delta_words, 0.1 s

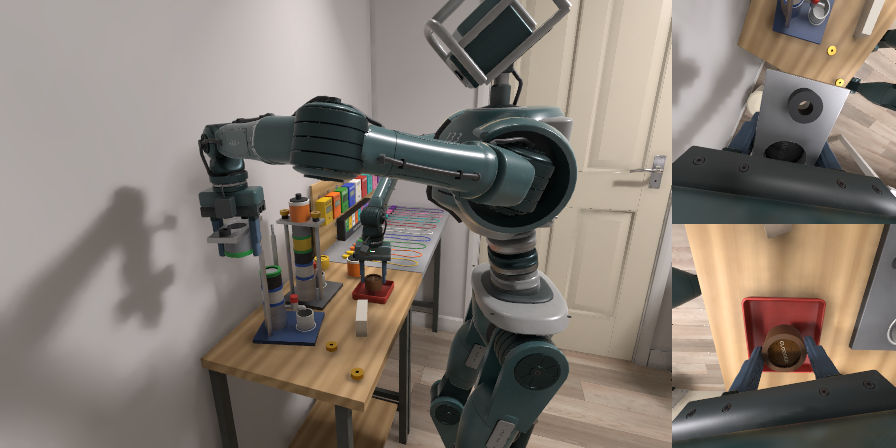R 92 555 1109, 0 100 1, -99 -1 14, 55. L -203 269 693, 1 100 0, 99 -1 -14, 58. Base. Camera 608, -2 31 95, 100 5 0

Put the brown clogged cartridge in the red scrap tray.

R right 1 down 11 tipaway 0 close 15 L right 1 up 1 close 18 B500500500
